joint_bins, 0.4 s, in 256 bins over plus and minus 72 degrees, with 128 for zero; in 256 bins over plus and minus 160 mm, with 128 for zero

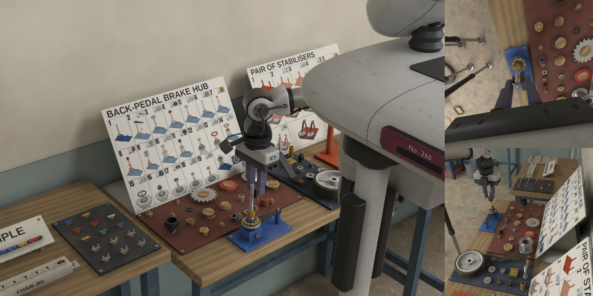R joints 66 104 -90 130 -79 81 -32, 606 -2 144, -1 0 -100, 100 9 -1, 25. Torso joints 658. Camera -442 791 948, 74 -49 -47, -55 -84 1

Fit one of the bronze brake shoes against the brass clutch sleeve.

127 126 122 128 123 125 129 46 128
